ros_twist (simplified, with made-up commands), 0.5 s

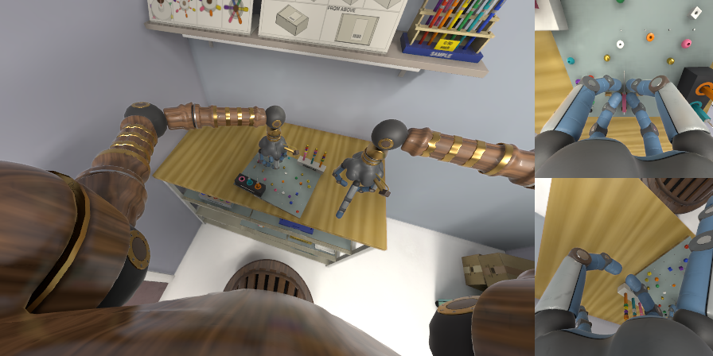R 519 -240 992, 0 0 -100, 31 95 0, 17, tips 0 -18 163, 144 0 159, 0 18 163, -144 0 160. L 649 94 901, 1 1 -100, -90 -44 -1, 20, tips 0 20 179, 20 0 179, 0 -19 179, -19 0 179. Base. Camera 106 12 1619, 53 11 -84, 19 -98 0

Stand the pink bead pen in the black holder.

right_twist: {linear: {x: 0.000, y: 0.000, z: 0.000}, angular: {x: 0.00, y: 0.00, z: 0.00}}
right_gripper: {position: 0.017}
right_thumb: {thumb_x: 0.000, thumb_y: 0.000, thumb_z: 0.000}
right_index: {index_x: 0.000, index_y: 0.000, index_z: 0.000}
right_middle: {middle_x: 0.000, middle_y: 0.000, middle_z: 0.000}
right_ring: {ring_x: 0.000, ring_y: 0.000, ring_z: 0.000}
left_twist: {linear: {x: 0.001, y: 0.001, z: -0.056}, angular: {x: 0.00, y: 0.00, z: 0.00}}
left_gripper: {position: 0.020}
left_thumb: {thumb_x: 0.000, thumb_y: 0.000, thumb_z: 0.000}
left_index: {index_x: 0.000, index_y: 0.000, index_z: 0.000}
left_middle: {middle_x: 0.000, middle_y: 0.000, middle_z: 0.000}
left_ring: {ring_x: 0.000, ring_y: 0.000, ring_z: 0.000}
cmd_vel: {linear: {x: 0.000, y: 0.000}, angular: {z: 0.000}}
